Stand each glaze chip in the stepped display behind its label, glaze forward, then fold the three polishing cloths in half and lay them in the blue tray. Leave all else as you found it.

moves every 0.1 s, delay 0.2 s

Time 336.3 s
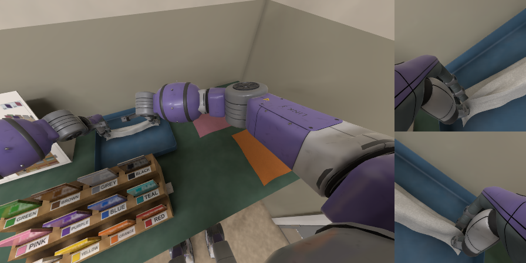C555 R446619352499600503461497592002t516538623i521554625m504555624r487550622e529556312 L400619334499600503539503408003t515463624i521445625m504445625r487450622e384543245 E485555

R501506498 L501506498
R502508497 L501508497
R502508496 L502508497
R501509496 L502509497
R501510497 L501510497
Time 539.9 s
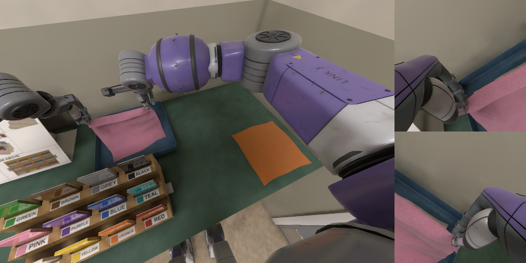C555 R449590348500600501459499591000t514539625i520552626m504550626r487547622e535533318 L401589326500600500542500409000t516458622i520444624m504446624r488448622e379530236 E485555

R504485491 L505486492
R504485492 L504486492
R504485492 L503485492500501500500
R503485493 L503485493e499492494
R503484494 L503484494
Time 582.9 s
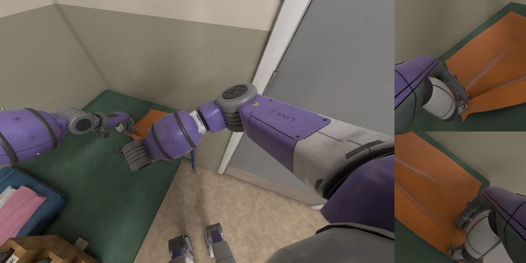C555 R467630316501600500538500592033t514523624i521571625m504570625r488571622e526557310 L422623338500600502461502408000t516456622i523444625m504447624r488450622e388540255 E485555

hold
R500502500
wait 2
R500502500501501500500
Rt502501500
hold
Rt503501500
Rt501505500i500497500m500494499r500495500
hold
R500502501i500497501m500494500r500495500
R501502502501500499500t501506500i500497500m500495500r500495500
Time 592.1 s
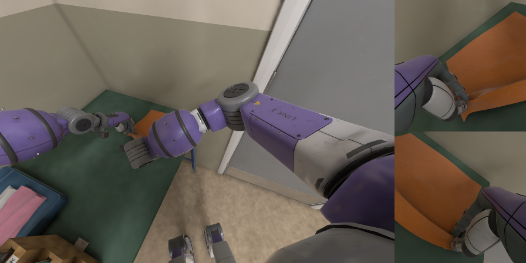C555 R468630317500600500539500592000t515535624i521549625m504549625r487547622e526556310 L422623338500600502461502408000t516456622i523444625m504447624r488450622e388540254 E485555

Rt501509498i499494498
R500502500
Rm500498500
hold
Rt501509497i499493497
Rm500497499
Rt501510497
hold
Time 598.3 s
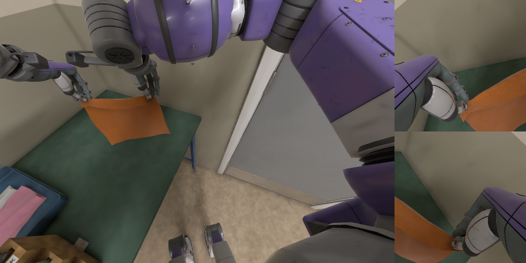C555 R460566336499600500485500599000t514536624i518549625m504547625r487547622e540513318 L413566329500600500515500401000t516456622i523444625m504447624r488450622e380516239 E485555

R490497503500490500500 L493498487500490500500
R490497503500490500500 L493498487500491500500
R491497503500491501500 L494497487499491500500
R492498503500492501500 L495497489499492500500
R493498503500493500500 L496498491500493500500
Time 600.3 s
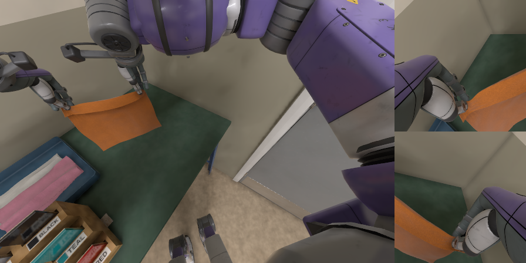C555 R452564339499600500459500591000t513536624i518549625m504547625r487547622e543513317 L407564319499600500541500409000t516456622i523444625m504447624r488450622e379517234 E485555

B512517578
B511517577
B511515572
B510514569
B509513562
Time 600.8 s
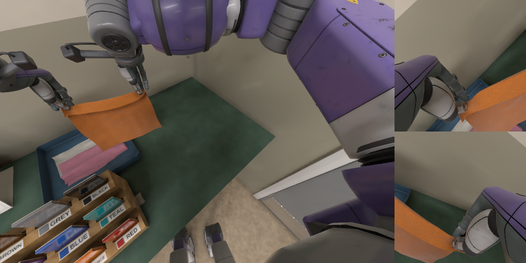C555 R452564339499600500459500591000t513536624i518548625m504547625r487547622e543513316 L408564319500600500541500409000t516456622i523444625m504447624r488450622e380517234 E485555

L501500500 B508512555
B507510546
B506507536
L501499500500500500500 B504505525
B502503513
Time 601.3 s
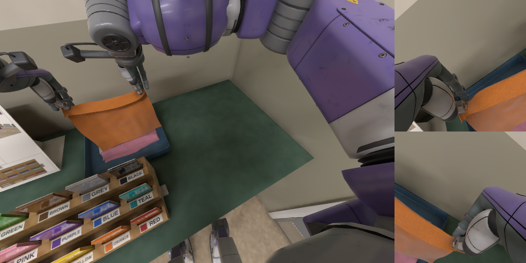C555 R453564339499600500460500591000t513536624i518548625m504547625r487547622e541513317 L408564319500600500541500409000t516456622i523444625m504447624r488450622e379517233 E485555

hold
hold
hold
hold
hold
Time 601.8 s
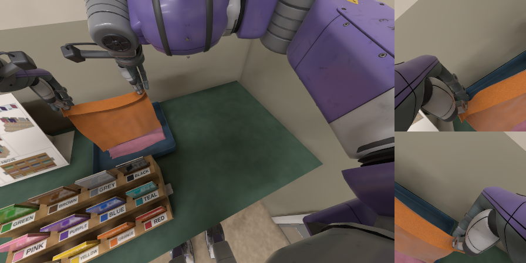C555 R452564339499600500459499591000t513536624i518548625m504547625r487547622e539513318 L407564319500600500541500409000t516456622i523444625m504447624r488450622e378517231 E485555

hold
hold
hold
hold
hold
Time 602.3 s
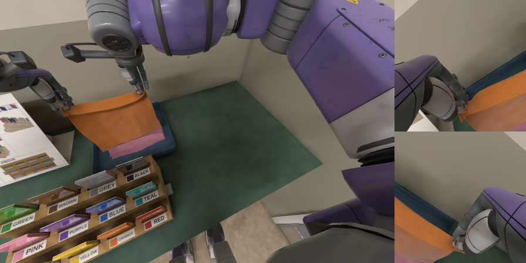C555 R452564339499600500459499591000t513536624i518548625m504547625r487547622e539513318 L407564319500600500541500409000t516456622i523444625m504447624r488450622e378517231 E485555

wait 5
R500505498 L499505498
R499510496 L499510497
R499513495500499500500 L499513496
R499513496 L499513496500499500500
R499513496 L499513496
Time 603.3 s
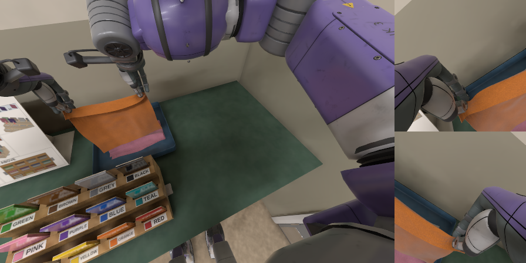C555 R452567338499600500459499591000t513536624i518548625m504547625r487547622e539514318 L407567318500600500541500409000t516456622i523444625m504447624r488450622e378518230 E485555

R499512496500499500500 L498512497
R499512497 L497512498
R498513500 L498513499
R497512503 L498512503
R497511507500500499500 L496511506
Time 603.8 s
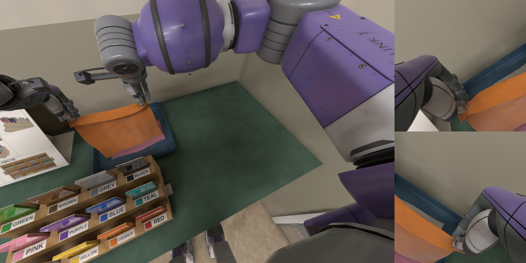C555 R452574336499600500458499591000t513536624i518548625m504547625r487547622e538518319 L406574317500600500542500409000t516456622i523444625m504447624r488450622e377520229 E485555

R496510508 L496510508
R496510508 L496510508
R496509508 L496509508
R496509509 L496508508
R496509509 L496509509
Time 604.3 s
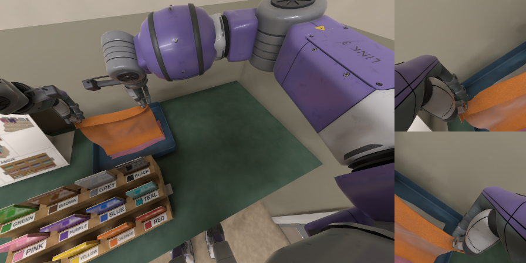C555 R450580340500600500458500591000t513536624i518548625m504547625r487547622e536521319 L404580320500600500542500409000t516456622i523444625m504447624r488450622e378522231 E485555

R496509509 L496509509
R496509509 L496509508
R496508509 L496509508e502499508
R496508509 L496509509
R496509509 L496508509
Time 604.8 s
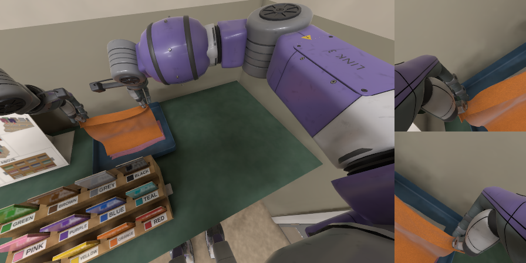C555 R447585345500600500458500591000t513536624i518548625m504547625r487547622e533525318 L402585325500600500542500409000t516456622i523444625m504447624r488450622e379524235 E485555

R495509509 L496508509
R495509509 L496509509
R496508509 L495509508
R496508509 L496509508
R496509509 L496508509
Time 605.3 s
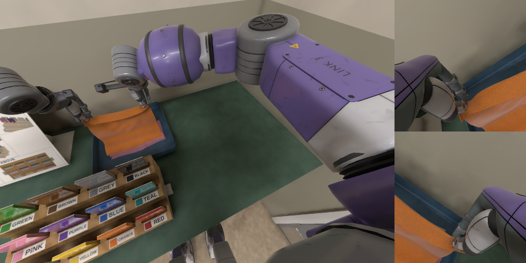C555 R445589350500600500458500591000t513536624i518548625m504547625r487547622e530528318 L400589330500600500542500409000t516456622i523444625m504447624r488450622e380524239 E485555

R496509509501500501500 L496509509
R496509509 L496509509
R496509509 L496509508
R496509509 L496509508
R496509508 L496510508
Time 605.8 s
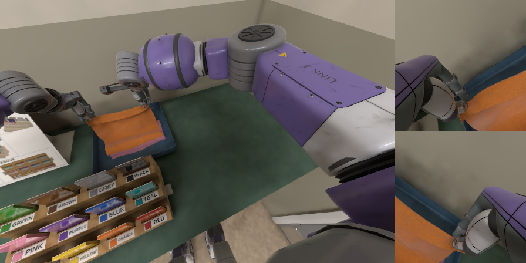C555 R443594355499600501458499591000t513536624i518548625m504547625r487547622e527531317 L397594334500600500542500409000t516456622i523444625m504447624r488450622e381526243 E485555

R496510508 L496510508501499500500
R496511508 L497510508
R497510508501500500500 L497509508
R496509507 L496510507
R496509508 L496510507
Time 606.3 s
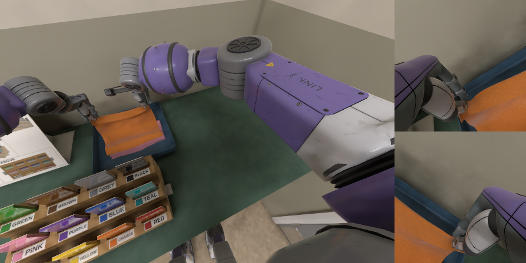C555 R440600359499600501458499591000t513536624i518548625m504547625r487547622e523535315 L395600339500600501542501409000t516456622i523444625m504447624r488450622e383528247 E485555

R496510508 L496510507
R496510508 L497510508501500501500e505501509
R496510508501500501500 L497510508e505502509
R496509508e491512493 L496509508
R497511508e490515492 L496511507
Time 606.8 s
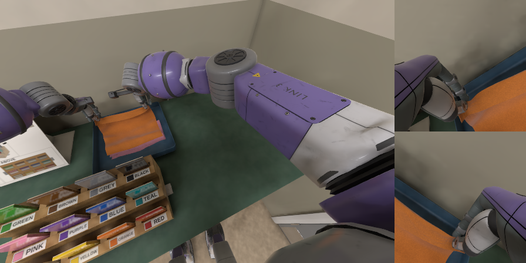C555 R438606364499600502458498591000t513536624i518548625m504547625r487547622e517539313 L393606343499600501542502409000t516456622i523444625m504447624r488450622e385531252 E485555

R496509508e489511492 L496509507
R497509507e489509492 L497509506
R498505504e493506495 L498505504
hold
R500501500
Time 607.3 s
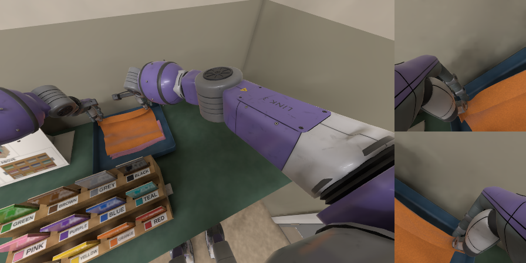C555 R436611368499600502458498591000t513536624i518548625m504547625r487547622e512545308 L392611347499600501542502409000t516456622i523444625m504447624r488450622e387533256 E485555

hold
hold
R503500496 L502500496
R506500491 L505499491
R507500488 L506499488
R506499488 L506499488
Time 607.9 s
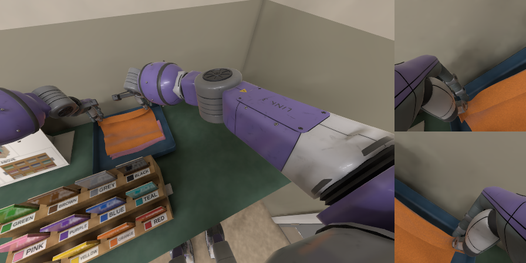C555 R437611367499600502458497591000t513536624i518548625m504547625r487547622e512546308 L392611347499600501542502409000t516456622i523444625m504447624r488450622e387533255 E485555

R506499489 L505500488
R506500489 L505501488
R506501489e512504504 L505502489500501500500
R506502489 L505502489
R506504488 L506503488500500500500
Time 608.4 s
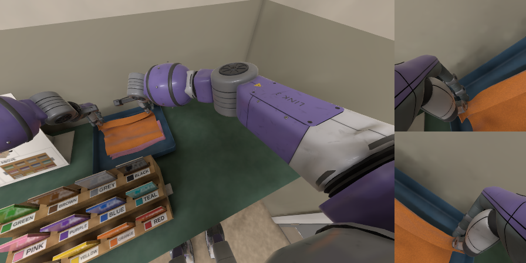C555 R440611361499600503458497591000t513536624i518548625m504547625r487547622e521545312 L395611340499600502542502409000t516456622i523444625m504447624r488450622e384533250 E485555

R506504488 L505504489
R506505489 L505505489
R505505489 L505504489
R505505489 L505505489
R505506489 L505506489e498500495
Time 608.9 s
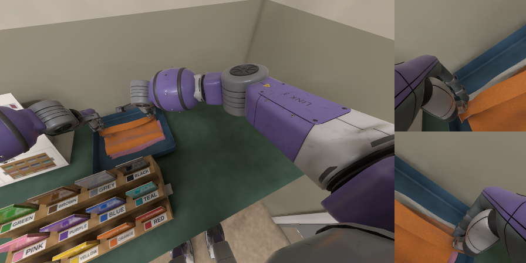C555 R443612355498600503458497591000t513536624i518548625m504547625r487547622e526547314 L398612334499600502542502409000t516456622i523444625m504447624r488450622e383534246 E485555

R504506490 L505507490e498500495
R504507490 L504507491e499502496
R505508491 L505508490500500500500e499503495
R505508491 L504508491e499503495
R504509491 L504509491e499504496
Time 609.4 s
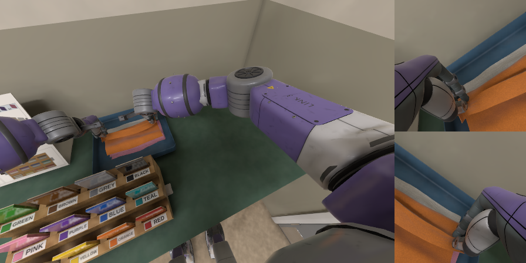C555 R446616349499600502458497591000t513536624i518548625m504547625r487547622e530549314 L400616328499600502542502409000t516456622i523444625m504447624r488450622e382535243 E485555

R503510492 L504510492e499504497
R503510493 L503510493e500504498
R503509494 L503509494
R502505497 L502505496
hold
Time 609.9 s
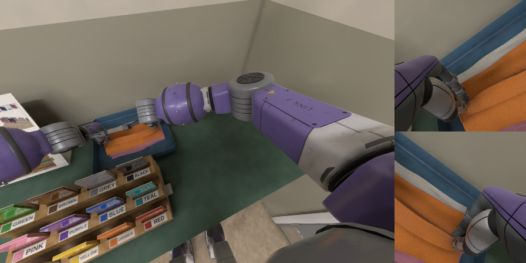C555 R448621344499600502458497591000t513536624i518548625m504547625r487547622e532552314 L403621323499600502542502409000t516456622i523444625m504447624r488450622e381538241 E485555

R500500500
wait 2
R500498499 L499498500501500500500
R500495498501500500500 L499496499
R501494497 L500495497
R502496496 L501496496501500501500
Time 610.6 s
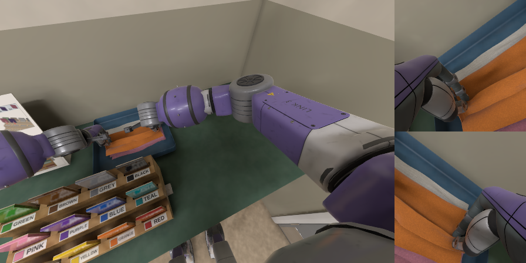C555 R449622343499600502458497591000t513536624i518548625m504547625r487547622e532552314 L403622323499600503542503409000t516456622i523444625m504447624r488450622e381538241 E485555

R503498495 L502498495
R503500494 L502501494
R502503495 L502504495
R501506497 L501506498
R500508499 L500507500
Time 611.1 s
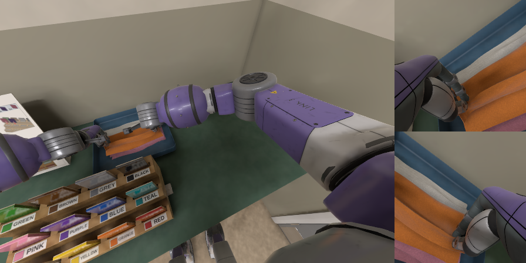C555 R450620341498600503458496591000t513536624i518548625m504547625r487547622e534552314 L403621320498600504542504409000t516456622i523444625m504447624r488450622e380538238 E485555

R500508501 L500507501
R499507502 L500507501
R499507502 L499507501
R499505501 L499505501
hold
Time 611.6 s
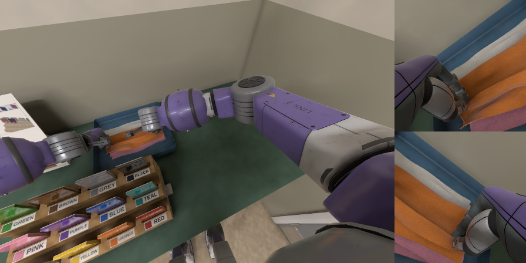C555 R450624341499600503458497591000t513536624i518548625m504547625r487547622e533554313 L404624320498600504542504409000t516456622i523445625m504447624r488450622e381540239 E485555

R500501501 L500501500
hold
R500500500
hold
L499500501
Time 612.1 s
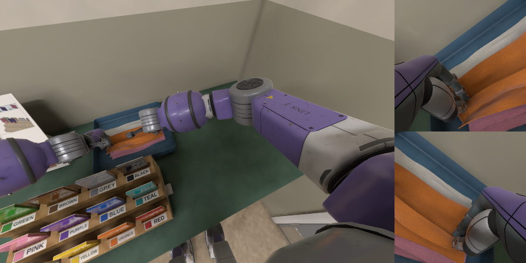C555 R449626341499600503458497591000t513536624i518548625m504547625r487547622e533554313 L404625320498600504542504409000t516456622i523445625m504447624r488450622e381540239 E485555

R500500502 L499500503499499500500
R499501503 L498501505
R499502503 L497501505
R499502501 L498502505
R499502501 L498503504
R500502502 L499503503
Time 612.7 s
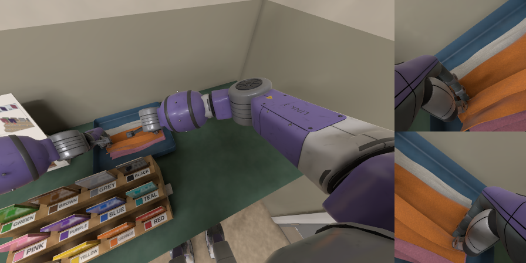C555 R449626342499600503458497591000t513536624i518548625m504547625r487547622e532555313 L403626322498600503543503410000t516456622i523445625m504447624r488450622e382541241 E485555

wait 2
R500500500
hold
R500501500 L499501500
R500503500 L499503500
R500504500 L500503500
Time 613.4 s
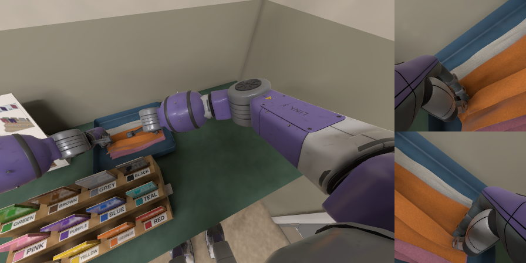C555 R449627343499600503458497591000t513536624i518548625m504547625r487547622e532555313 L402627323498600503543504410000t516456622i523445625m504447624r488450622e382541242 E485555

R500503500 L500502500
R500502500
hold
hold
hold
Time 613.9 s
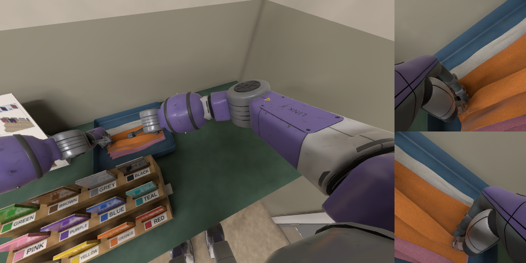C555 R449628343499600503458497591000t513536624i518548625m504547625r487547622e532556312 L402627323498600503543504410000t516456622i523445625m504447624r488450622e382541242 E485555

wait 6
Rt504517494i502489496m500496498r500501500 Lt501487495i498511496m500503499r500499500
Rt503507498i502499499m500505500r500508500 Lt500500499i498501498m500494500r499491501
Rt502495500i502514501m500515500r499516500 L500502499t499517502i498488500m500486501r499482501
R500501500t501490500i500519501m500518500r500518501 Lt499524503i499483500m500483501r500478500
Rt501488500i500520500m500518500r501511499 L500501500500500499500t500525502i500483500m500486501r501486499
Rt501488501i500518499m500515501r501508499 Lt500519501i500487500r501493499
Rt500491500i499513498m500511500 Lt500511500m500495500
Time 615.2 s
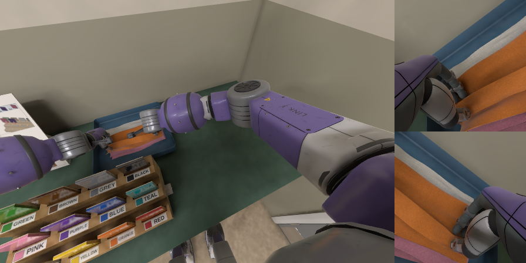C555 R449628342499600503458497591014t515531624i521560625m504561624r487564622e532556312 L402628323498600503543503410025t515472624i521432625m504432625r487430623e382542242 E485555

Rt500494501m500508501 Li500496500
Rt500499500i500504500m500506501r500500501 Lt500502500m501497500
Rt501510499i500496501m500499501 L501501499t500495500i500499500m500501500r500504500
R500501500t501517497i500491500m500496500r500499500 Lt501486499i500505500m500504500
Rt501521495i500488499m500494499 L501501499t502478496i500511499m500506499
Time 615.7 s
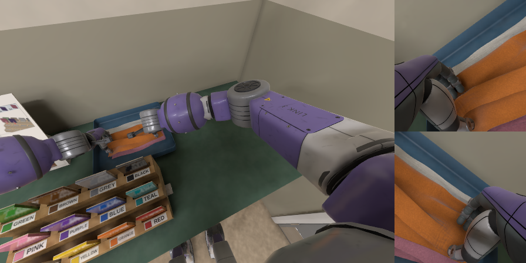C555 R449628342499600503458496591036t515523624i521576624m504573624r488569622e532556312 L402628323499600503543503410045t515484624i521423625m504425625r488427622e382542242 E485555

Rt501514496i500492499 L501501498t502478494i500512498m500506498
R500501499t499487503i501501502m500500502r500501500 L500501498t501488497i500508499m500505499r500503500
L500501498t499500501i500502500r500504500
L501501499t499506503i500499501r500504500
L501502499501500501500t499507503m500501501r500504500
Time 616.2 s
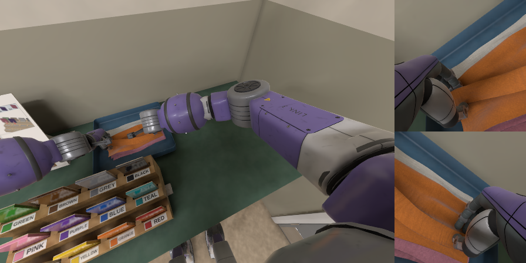C555 R449628342499600503458496591016t516535622i521566625m504567625r488568621e532556312 L403628322499600503543503410011t517460620i521434624m504433624r488432622e382542241 E485555

L501502499t499505502
R501501499t500497501m499502501 L501502498t499504502i500499501r500502500
L501502498r500502500
Rt500497500 L501501498t500503501m500501501
L501502498m500502500r500502500
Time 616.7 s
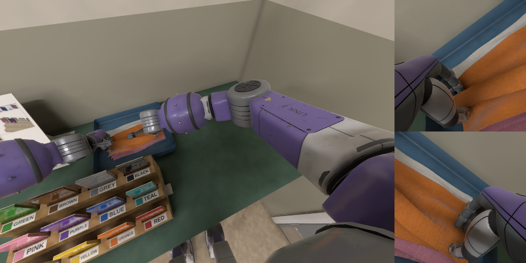C555 R449628342499600503458496591027t515526625i521568626m504568626r488569621e532556312 L403628322498600504543505410018t515467623i521433625m504434625r488437622e382542241 E485555

hold
Rm500502500
hold
Rm501502500 Lm500501500
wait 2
Rt501500500i499500499 L500495501t500502500
Rm500501501 L500490502499501500500t500504500i500499500m500499500r500497500
L500490506t500506500i500498500m500496500r500493500
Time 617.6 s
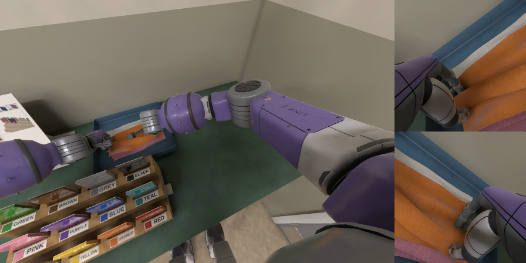C555 R449628342499600503458496591029t515524624i521568626m504569625r488569621e532556312 L403628321498600504543505410019t516468624i521433625m504435625r488439622e382542241 E485555

L500492509t500506500m500495500r500492500
Rt500500501 L500495511
L500499512
Rm500501500 L500502509
Rt500501500 L499504504
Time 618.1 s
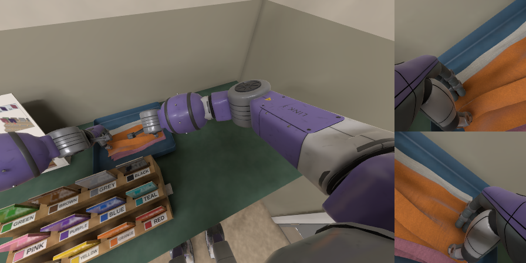C555 R449628342499600503458496591029t515525624i520568625m504569625r488569621e532556312 L403624324498600504542504409029t515475624i521431625m504431625r488431622e382541242 E485555

L500504501
Rm499500501
hold
hold
Rt499500499 L500501500
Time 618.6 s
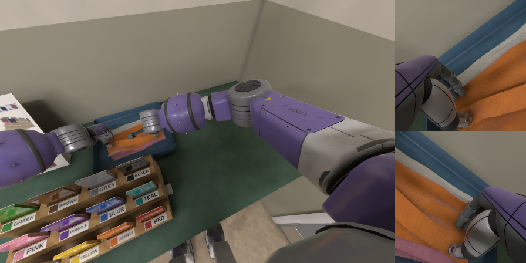C555 R449628342499600503458496591028t515525625i520568625m504569625r488569621e532556312 L403625327498600504542504409030t515476624i521431625m504431625r488430622e383542244 E485555

L500504500
L500506501
L500507501
L500505500
L500503500
Rm501501500 Lt500500501m500499501
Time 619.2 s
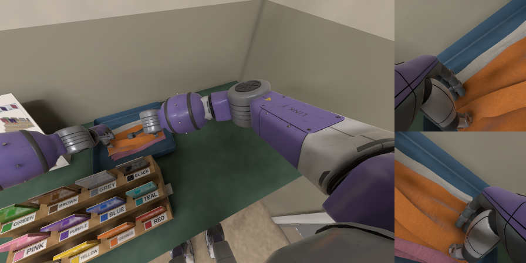C555 R449628342499600503458496591028t514525624i520568625m503568626r488569621e532556312 L403627327498600504542504409030t515476624i521431625m504431625r488430622e383543245 E485555

Rt501500500
hold
hold
Lt501501500
Rt500500501 L499501499m500498501
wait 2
L500502500
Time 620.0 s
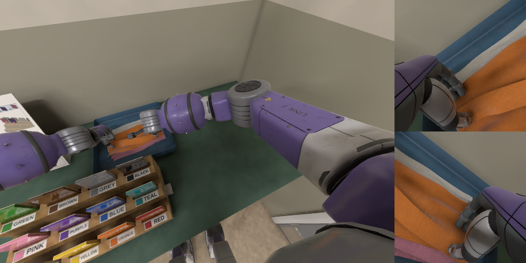C555 R449628342499600503458496591028t515525624i520568625m504569625r488569621e532556312 L403627327498600504542504409029t515475624i521431625m504431625r488430622e383543245 E485555

Lt500502500m500498500
Rm499500500
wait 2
Lt501502501
Rt500500499 Lm500498501
L499501500499500499500
hold
Rm501500500 Lt501506500i500496500m500494500r500496500
L500502499t500512500i500491500m500487500r500490500
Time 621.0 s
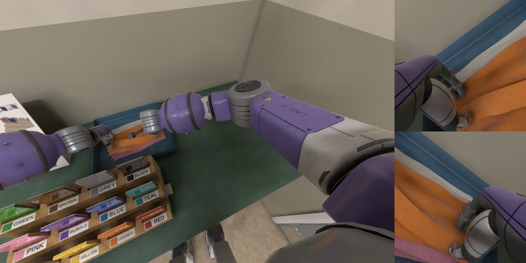C555 R449628342499600503458496591028t515525624i520568625m504569625r488569621e532556312 L403627327499600503542503409030t515476625i521431625m504431625r488430622e383543245 E485555

Lt500520499i500486500m500479500r500487500
Lt500521498i500487500m500478499r500487500
L499501500t500517498i500491500m500483499r500490500
Lt500505500m500498500
Lt500496501i500503500m500502501r500501500
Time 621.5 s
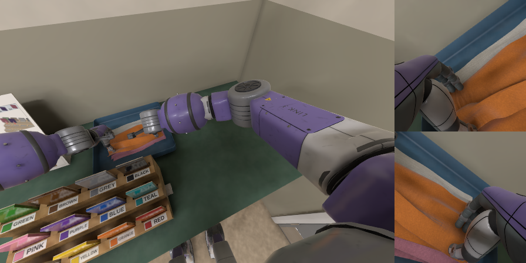C555 R449628342499600503458496591028t515525624i520568625m504568625r488569621e532556312 L403628327499600503542503409069t516496624i521416625m504408625r488416622e383543245 E485555

Rt500500501 L500501500t500484501i500508500m500507501r500505500
L500502499t501476500i500513499m500507500
Rm499500501 L501502499t501476498i500513499m500508499r500504500
L501502499t500485498i500510499m500508499r500507500
Ri501500501 Lt500494499i500507500m500508500r500510500
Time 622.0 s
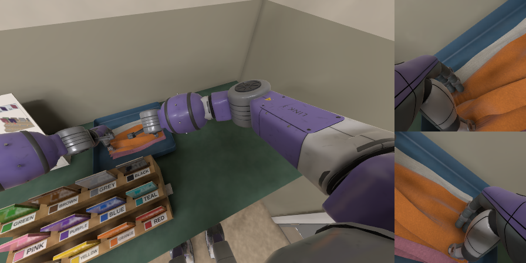C555 R449628342499600503458496591028t515525625i520568625m504568625r488569621e532556312 L403628327499600503542503409050t516483624i521424625m504412625r488417622e383543245 E485555

L500502499t499501500m500507500r500511500
Lt499503501
L501501498m500503500r500506500
L501502498
Lt500502500r500504499
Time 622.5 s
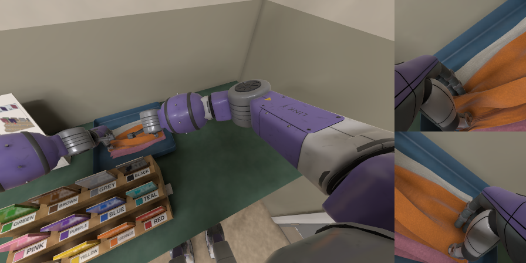C555 R449628342499600503458496591028t515525625i521568626m504568626r488569621e532556312 L404628326499600503542503409033t515475623i521432625m504423625r488429622e383543245 E485555

Rt500500499 L500502499m500501500
Rm501500499
L500501499t500502501
hold
Rm500501500 Lt500502501
hold
Ri499500499m500501501 Lr500501500
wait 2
Rt500500501m499500501
Lt500502500i500499501m500500501
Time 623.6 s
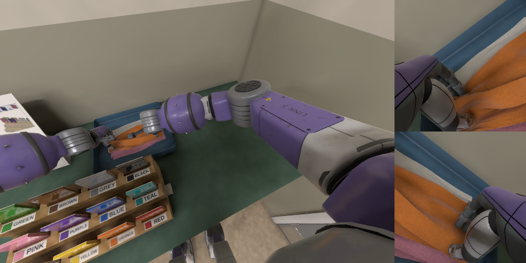C555 R449628342499600503458496591028t515525624i520568625m504568625r488569621e532556312 L404628326499600503542503409034t515477624i521433625m504425625r488433621e383543244 E485555

Lt500508501i500492502m500495501r499492501
Lt500517501i500481501m500487501r499481501
Lt500521500i500476500m500483500r500475500
Lt500519499i500481498
Rm500501500 Lt500515498i500491499
Lt500511499
L500502500t500507499r500499500
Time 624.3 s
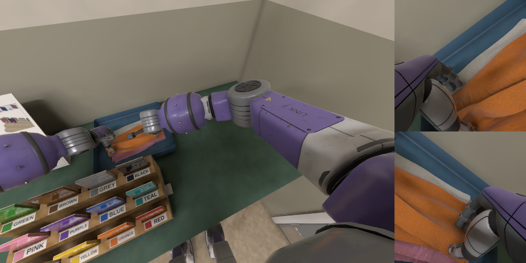C555 R449628342499600503458496591028t515525625i520568625m504568625r488569621e532556312 L404628326499600503542503409075t515497625i521408625m504408626r488408622e383543244 E485555

Rt500500499
Rm501501500 Lt500501500
Lt499500500
Rt501500500 Lt499499500
Rm500501501 Lt500498500
Lt500498500
Lt500497501
R499500500 L499500500t500497501
R499494500 L499494500t499496501
R500488500 L499487500
